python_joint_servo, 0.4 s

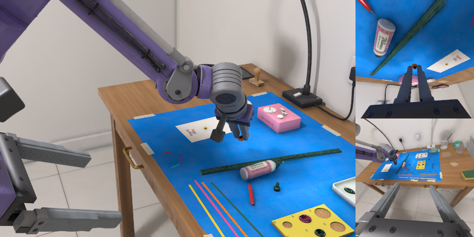R joints 8 -2 111 59 72 114, 442 -48 1052, 35 76 -54, 76 -57 -31, 80. L joints 23 38 128 -31 68 71, 486 539 816, 5 59 -81, -100 8 0, 12. Torso joints 289. Camera 670 -362 1339, -33 82 -47, 93 37 0
right.servo_j([0.138, -0.034, 1.930, 1.029, 1.256, 1.993])
right.gripper.move(0.080)
left.servo_j([0.405, 0.670, 2.229, -0.546, 1.184, 1.237])
left.gripper.move(0.012)
torso.move(0.289)

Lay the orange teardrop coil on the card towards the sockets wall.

right.servo_j([0.138, -0.034, 1.930, 1.028, 1.255, 1.993])
left.servo_j([0.572, 0.639, 2.292, -0.482, 1.103, 1.078])
left.gripper.move(0.010)
